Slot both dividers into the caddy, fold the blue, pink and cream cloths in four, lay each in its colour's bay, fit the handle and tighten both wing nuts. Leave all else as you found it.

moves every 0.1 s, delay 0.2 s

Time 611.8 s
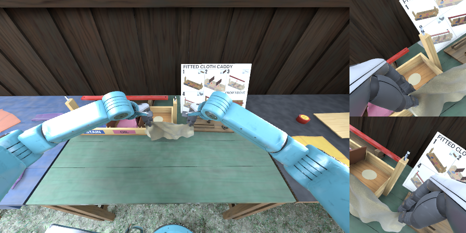C545 R519610347480598500501500600000t513540625i522551626m504556624e587580281 L472610347521598500500500400000t515462625i522449626m504447625e397576289 E508545

hold
hold
hold
hold
R501508500 L500509500
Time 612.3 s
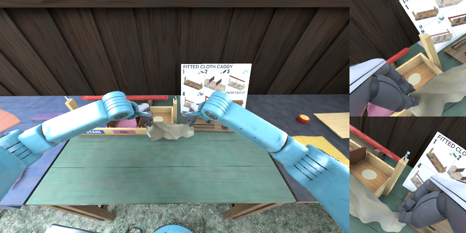C545 R519610347480598500501500600000t513540625i522551626m504556624e587580281 L472610347521598500500500400000t515462625i522449626m504447625e397576289 E508545

R502517498 L499518498
R502524489502500500500e508511489 L498524489502500500500
R501525479504499500500 L498525479504500500500
R500524468506499500500 L499524468506500500500
R500522463508500500500 L499522463508500500500
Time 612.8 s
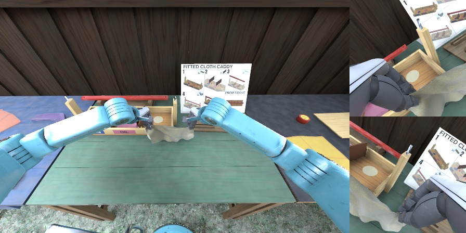C546 R519616345480598501501499600000t513540625i522551626m504556624e589583278 L472617345521598501500501400000t515462625i522449626m504447625e396578287 E508545

R500523461508500500500 L499523462508500500500
R500525463508500500500 L500525463508500500500
R501526465508500500500 L500526464508500500500e494513476
R500525466507500500500t503516495 L499524466507500500500
R500521468506500500500e507512474 L499521469507500500500
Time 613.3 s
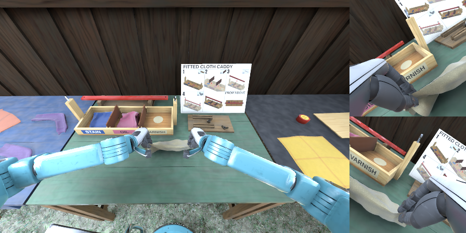C545 R519629327480597515500485599000t513540625i522551626m504556624e595594264 L471629327521597514500515401000t515462625i522449626m504447625e391586274 E508545

R500518471506500500500e507510477 L499518471506500500500
R501514476505500500500i497488495m500498499 L500514476505500500500
R501511482503500500500 L499511482503500500500
R500506491 L500506490
hold
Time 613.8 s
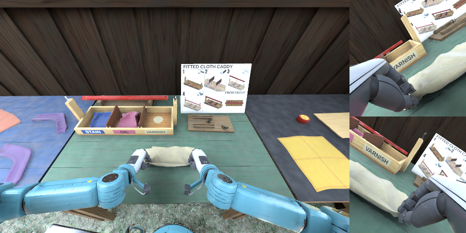C545 R519639312479595525500474597000t513540625i523551626m504556624e599601250 L471639313521595525500525403000t515462625i522449626m504447625e389591263 E508545

R500501500
hold
R501500498 L499500499501500500500
R501501492502500500500 L499501493502500500500
R500501485504500500500 L500502485504500500500
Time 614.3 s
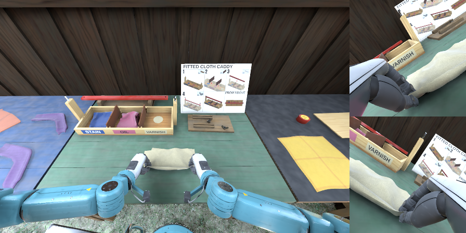C545 R520641309479594527500473596000t512541625i520553626m504556624e599602248 L471641309521594527500527404000t515462625i522449626m504447625e389592261 E508545

R500501482505500500500 L500502481505500500500
R500501483505500500500 L500501483504500500500
R500501490 L500501490502500500500
hold
hold
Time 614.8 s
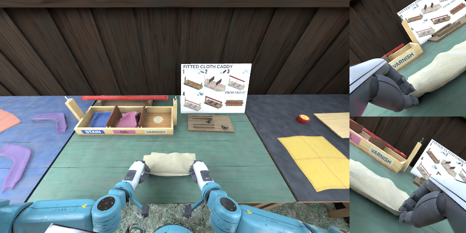C545 R520641302479592533500467594000t512541625i520553626m504556624e600604242 L471641303521592533500533406000t515462625i522449626m504447625e388594256 E508545

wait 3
L499501500
R501500500
L500501500
hold
hold
Li498510496m500504499
Rt504508497i500493497m500501500 Lt501489496i499504498m500500499
Rt504496499i501505499m500506500 Lt500502498i500493500m500492500
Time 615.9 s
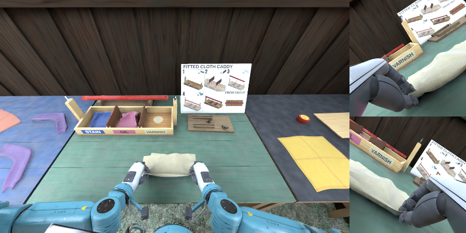C545 R520641302479592533500466594000t512541625i520553626m504556624e600604241 L471642302521592533500534406000t515462625i522449626m504447625e388594255 E508545

Rt503487500i501514501m500510501 Lt500511499i500486500m500487500
Rt503485500i500515499m500509501 Lt500513500i500485499m500487501
Rm500505501 Lm500493501
Rt500495500i500503499 Lt500509501i500496500
Rt500497501 Lt500509501
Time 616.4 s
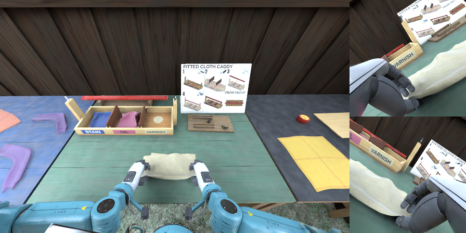C545 R520641302479592534500466594021t515530624i521565626m504566625e601604241 L471642302521592533500534406018t515468624i521435625m504434625e388594255 E508545

R500500500499500500500t500497501 L500500500t500509501
R500493500495500500500 L500492500494500500500t500509501
R500484500491500500500e501493515 L500482500489501501500t500511501i500498500m500497500e497490515
R504475501487499499500t500499500 L504476502487508502500t500510500i500492500m500492500
R511472502485497497500t500501500 L509477504487517504500t500510500i500487500m500487500
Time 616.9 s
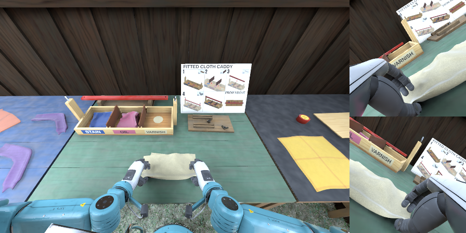C545 R520639301479593529501471596026t515526625i521567625m504567625e601603242 L471639302521594528500528404029t515477624i521433626m504433626e388593256 E508545

R525474504488493495500 L514485506492526506500m500489500
R538478508492489492500 L516494508498532506500t500503500
R546481510495487491500 L517499509501535506500
R548481510496486491500e540453496 L517500510501536506500
R545482509496487492500e534454493 L518501509501536506500
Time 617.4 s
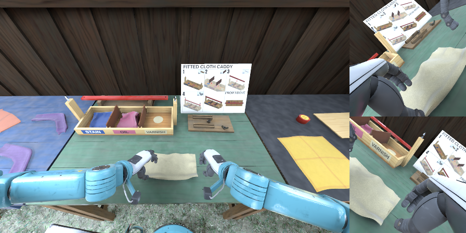C545 R533627303487599508487490599025t515527625i521567625m504567625e609592251 L477632304517598507458514410052t515487624i521420626m504419626e385584268 E508545

R540484508496488493500 L518500510501535505500
R530489506497491494500 L518500509501535505500
R519493504498495496500 L518500509501535506500e519478537
R509496502499498498500 L518500509501535506500e524478537
R503499501 L516499509500532505500
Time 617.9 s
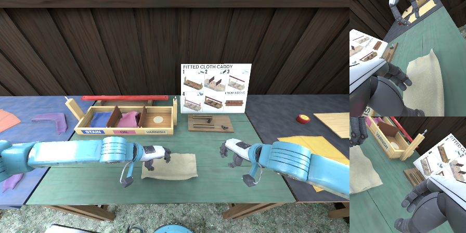C545 R553619307499600501466499594025t515527625i521567625m504567625e625572247 L486632308508600501411508455053t515487624i521420626m504419626e389574282 E508545

L513499506500525504500
L509500504500518503500
L504500502500510502500
hold
L500500499
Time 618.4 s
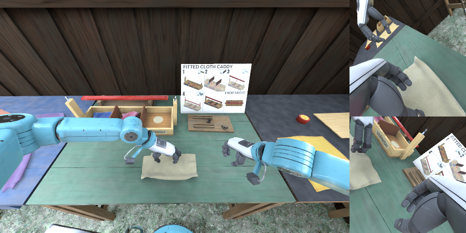C545 R555618307500600500465500594025t515527625i521567625m504567625e626570246 L492632312500600500400500499053t515487624i521420626m504419626e400566297 E508545

hold
L499501500
L494502504501500501500
L488503508503500501500
L480505513504500502500
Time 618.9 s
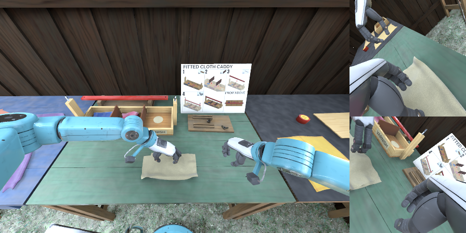C545 R555618307500600500466500594025t515527625i521567625m504567625e626570246 L492632312500600500400500501053t515487624i521420626m504419626e401566297 E508545

L473506516505500503500
L469507518506500504500
L469507519507500504500
L470507519506499504500
L471507518506499504500e489493493
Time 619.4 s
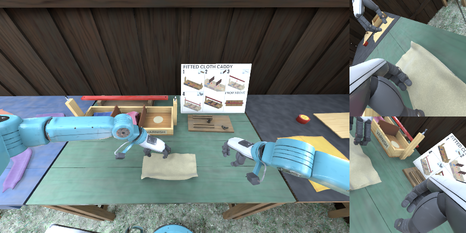C545 R555618307500600500466500594025t515527625i521567625m504567625e626570246 L479635320495599509400495500053t515487624i521420626m504419626e395564294 E508545

L477505514505500503500
L485503509503500502500
L493502505
hold
L500500500
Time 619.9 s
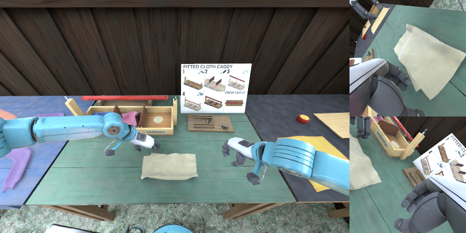C545 R555618307500600500466500594025t515527625i521567625m504567625e626570246 L467637328490598517401490499053t515487624i521420626m504419626e390562290 E508545

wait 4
L500499500
hold
hold
hold
L499506501
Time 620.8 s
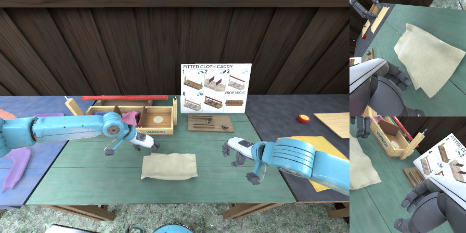C545 R555618307500600500466500594025t515527625i521567625m504567625e626570246 L467637328490598517401490499053t515487624i521420626m504419626e390562290 E508545

L498512501
L498513500
L499510500
L500505500
hold
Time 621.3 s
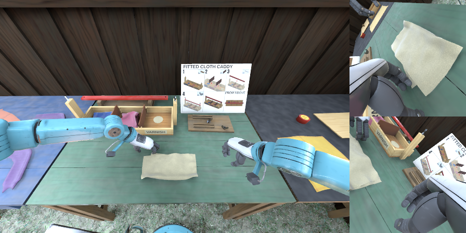C545 R555618307500600500466500594025t515527625i521567625m504567625e626570246 L467641328490598517401490499053t515487624i521420626m504419626e390563290 E508545

L495504500500500501500i500498500
L491504500
L488504500i500498500
L487504499
L487504499
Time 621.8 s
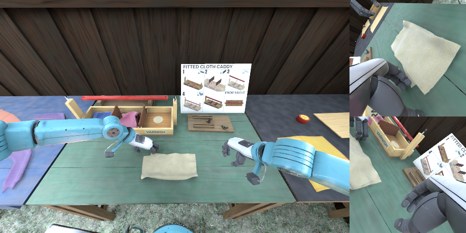C545 R555618307500600500466500594025t515527625i521567625m504567625e626570246 L465642328491598518400491499054t515487624i521418625m504419626e390563289 E508545

L487504499i500503500
L488504499
L490504499i500504500
L493504499i501504500
Li501505500
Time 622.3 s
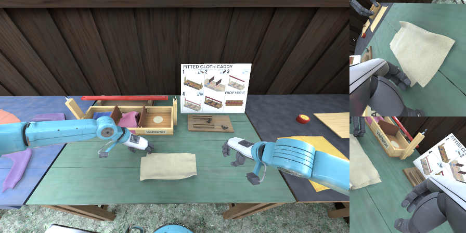C545 R555618307500600500466500594025t515527625i521567625m504567625e626570246 L460642328491598518400491499054t515487624i521417625m504419626e386562286 E508545

Li501505501
hold
hold
R493503503499498500500
R485507505498497499500
R474512508497495498500
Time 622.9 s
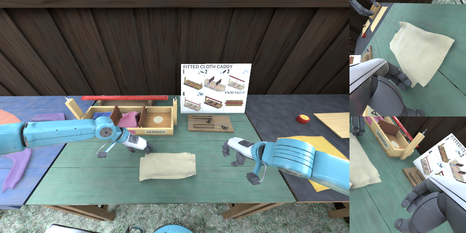C545 R555618307500600500466500594025t515527625i521567625m504567625e626570246 L459641328491598518400491499053t515487624i521419626m504419626e386562286 E508545

R464516511497493498500 Li501502500
R457520513497492498500
R454522514496492498500
R453522514496491498500e461515533
R454521514496491498500e461511530 Li500502499
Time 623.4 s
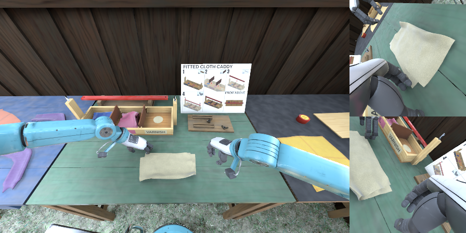C545 R540625311503600495456506590025t515527625i521567625m504567625e615579259 L459641328491598518400491499053t515487624i521420626m504419626e386562285 E508545

R460519513497493499500e464509523
R468516510498494499500
R479515506499496499500 Li501501500
R489515504 Li501500501
R495513502500499500500
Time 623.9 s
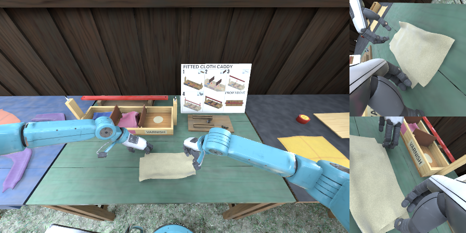C545 R518636318508599489444513582025t515527625i521567625m504567625e595585273 L459642328491598518400491499052t515487624i521421625m504419626e386562285 E508545

R499510500
R500506500
Li500499500
R503501499
R507501498
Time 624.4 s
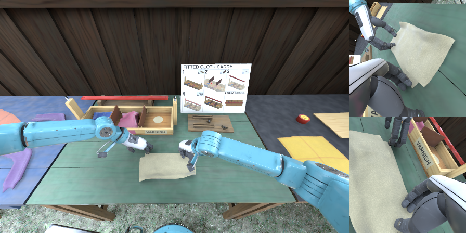C545 R515642319509599489443514581025t515527625i521567625m504567625e591587274 L459642328491598518400491499052t515487624i521421625m504419626e386562286 E508545

R510501498 Li501499501
R511501498 Li501498501
R509501498
R507501499
R505501500i500501500
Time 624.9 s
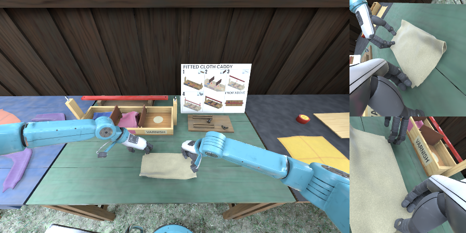C545 R519642318508599489443514581025t515527625i521567625m504567625e595587272 L459642328491598518400491499052t515487624i521420626m504419626e386562286 E508545

Rm499501500
Li501497500
hold
R500499500i499500500 L499503499
R500493500 L499494499
R501485500 L502485498
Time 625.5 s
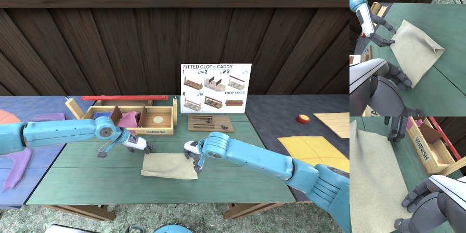C545 R521642318508599489443514581025t515527625i521567625m504567625e596586271 L459642328491598518400491499053t515487624i521420625m504419626e386562286 E508545

R507479499501502501500i500499500m501500500 L514481495498500499500
R515477496501504501500 L528483489496500498500i499501500
R528477492503506502500 L542489482494501497500e517502517
R539478489504508502500 L551493478492501496500i499502500e524505522
R545479487504510503500 L553494477492500495500i500501500
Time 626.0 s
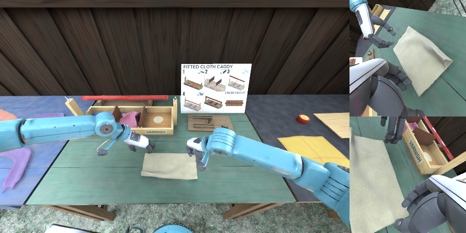C545 R524634317507599490445513582025t515527625i521567625m504567625e600584271 L464635325491599515400491499054t515487624i522418626m504419626e387561287 E508545

R546479487504510503500e539480467 L549495479493500495500
R543480487504509502500 L537497484494500496500
R538482489504508501500 L524498490496500498500
R528488492502506501500 L512499495
R518492495501504501500
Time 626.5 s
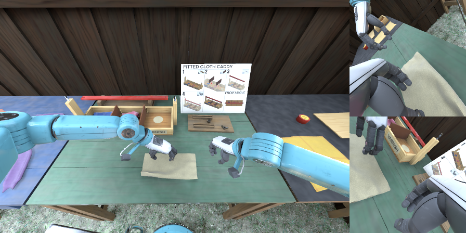C545 R546622310501600497459503591025t515527625i521566625m504567625e620575255 L489632314499600502400499501053t515487624i521419626m504419626e399565297 E508545

R508496498 L500500500500500499500
R503499499500501500500
hold
hold
L500508500500501500500t500498500i500503500m500502500
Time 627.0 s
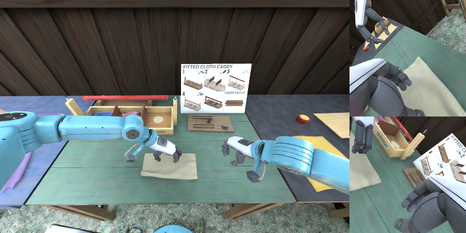C545 R555618308500600500465500594025t515527625i521566625m504567625e626570247 L493632313500600500400500501053t515487624i521419626m504419626e401566298 E508545

L500516500t500496500i500502500
L500521499500502500500t500498500m500502500
L500522499t500496500i500503500m500502500
L501518499500501500500t499500500i500501500m500501500
L500513500t500501500
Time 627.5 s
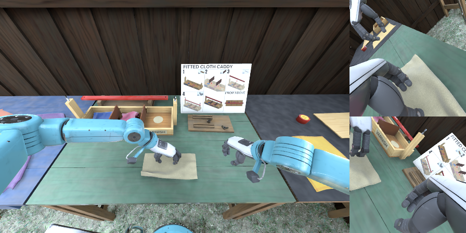C545 R555618308500600500465500594025t515527625i521566625m504567625e626570247 L493637313500600500400500502049t515485624i521421626m504421626e403568297 E508545

Lt500501500
hold
L499503500
Lt500495500i500505500m500505500
hold
Li500505500m500505500
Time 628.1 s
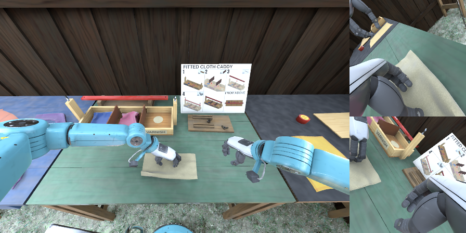C545 R555618308500600500465500594025t515527625i521566625m504567625e626570247 L493643313501600500400501503047t515484624i521423626m504422625e404571297 E508545

Lt500496500i500506500m500505500
Lt500496500i500506500m500505500
Lt500496500i500506500m500505500
Lt500495500i500506500m500505500
Lt500495500i500506500m500505500
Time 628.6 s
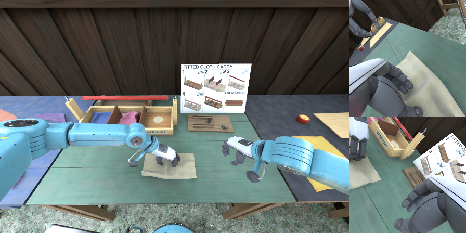C545 R555618308500600500465500594025t515527625i521566625m504567625e626570247 L493643313500600500400500503036t515480624i521429626m504430625e404571297 E508545

Lt500495500i500507500m500505500
Lt500494500i500507500m500505500
Lt500494500i500507500m500505500
Lt500494500i500507499m500505500
Lt500494500i500508499m500505500
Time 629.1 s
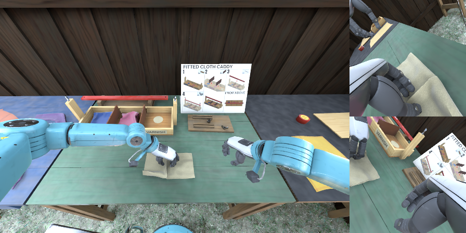C545 R555618308500600500465500594025t515527625i521566625m504567625e626570247 L493642313500600500400500503023t515475625i521437626m504437625e404571297 E508545

Lt500494500i500507500m500505500
Lt500493500i500506500m500505500
Lt500493499i500507499m500505500
Lt500492499i500507498m500505500
Lt500492499m500505500
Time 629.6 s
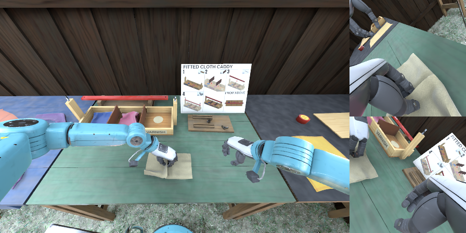C545 R555618308500600500465500594025t515527625i521566625m504567625e626570247 L493642313500600500400500503007t515468625i521446626m504445625e404571297 E508545

Lt500497499i499502499m500506499
Lt501494499i499504499m500502499
Lt501488497i499508498m500503498
Lt502483495i499511496m500504497
Lt502482494i498512495m500505497
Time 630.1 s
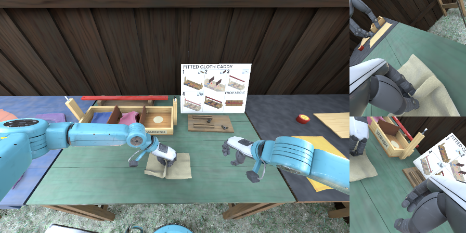C545 R555618308500600500465500594025t515527625i521566625m504567625e626570247 L493642313500600500400500503002t515466625i521448626m504450626e404571297 E508545

Lt502481494
Li498511496m501505498
L500503500
hold
hold
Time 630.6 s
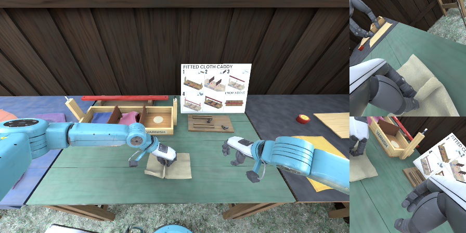C545 R555618308500600500465500594025t515527625i521566625m504567625e626570247 L493642313500600500400500503001t514466625i520451625m504449625e404571297 E508545

L500502500
L500495500
L500486500
L500474500
L500465500e494481504
L500461500e494478504
